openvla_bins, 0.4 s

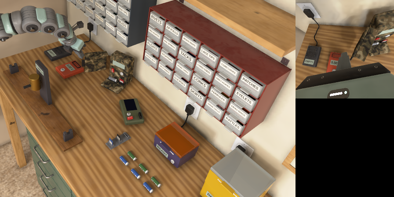R -330 -214 1540, 14 35 93, 87 41 -29, 0. Camera 1052, 12 -72 -68

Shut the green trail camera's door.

134 144 131 128 128 128 0
